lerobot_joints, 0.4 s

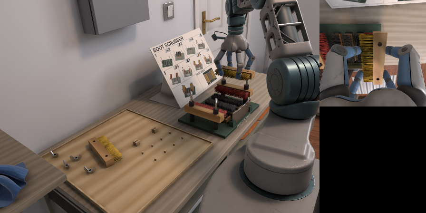R joints 83 -37 36 76 2 67 89, 393 -507 162, -1 -1 -100, -75 -67 2, 87, tips 0 -53 157, 53 0 157, 0 53 157, -53 0 157. Torso joints 579. Base. Camera -45 499 584, 58 -67 -47, -78 -62 -8
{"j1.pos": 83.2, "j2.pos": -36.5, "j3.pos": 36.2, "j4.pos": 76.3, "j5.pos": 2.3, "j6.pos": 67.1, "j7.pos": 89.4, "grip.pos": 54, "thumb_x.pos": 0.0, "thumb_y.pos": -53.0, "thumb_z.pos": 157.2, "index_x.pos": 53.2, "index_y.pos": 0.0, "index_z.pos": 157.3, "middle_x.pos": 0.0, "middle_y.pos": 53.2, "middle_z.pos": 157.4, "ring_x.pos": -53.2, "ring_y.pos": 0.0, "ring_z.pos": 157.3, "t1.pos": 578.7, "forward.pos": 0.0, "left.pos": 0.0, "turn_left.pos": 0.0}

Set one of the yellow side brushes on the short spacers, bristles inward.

{"j1.pos": 83.1, "j2.pos": -37.0, "j3.pos": 37.9, "j4.pos": 78.0, "j5.pos": 3.6, "j6.pos": 63.7, "j7.pos": 88.9, "grip.pos": 45, "thumb_x.pos": 0.0, "thumb_y.pos": -38.2, "thumb_z.pos": 154.8, "index_x.pos": 31.2, "index_y.pos": -1.0, "index_z.pos": 152.3, "middle_x.pos": 2.0, "middle_y.pos": 31.2, "middle_z.pos": 152.4, "ring_x.pos": -32.2, "ring_y.pos": -1.0, "ring_z.pos": 153.3, "t1.pos": 578.7, "forward.pos": 0.0, "left.pos": 0.0, "turn_left.pos": 0.0}
